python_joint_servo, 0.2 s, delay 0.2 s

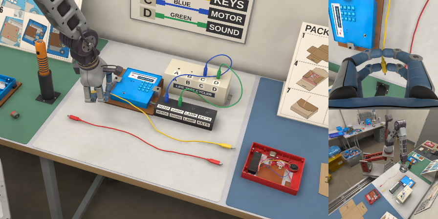R joints 61 28 125 4 9 148, 542 -449 71, 16 -26 -95, -83 49 -27, 0, tips 18 -8 131, 18 5 131, -18 13 130, -18 -11 130. Torso joints 394. Base. Camera -468 -190 945, 68 -31 -67, -37 -93 6
arm.servo_j([1.061, 0.493, 2.187, 0.063, 0.153, 2.575])
arm.gripper.move(0.000)
arm.move_thumb(0.018, -0.008, 0.131)
arm.move_index(0.018, 0.005, 0.131)
arm.move_middle(-0.018, 0.013, 0.130)
arm.move_ring(-0.018, -0.011, 0.130)
torso.move(0.394)
base.move(0.000, 0.000, 0.000)

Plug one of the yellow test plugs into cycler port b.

arm.servo_j([1.083, 0.420, 2.243, 0.213, -0.107, 2.297])
arm.move_thumb(0.018, -0.006, 0.129)
arm.move_index(0.018, 0.000, 0.128)
arm.move_middle(-0.018, 0.011, 0.129)
arm.move_ring(-0.018, -0.007, 0.129)
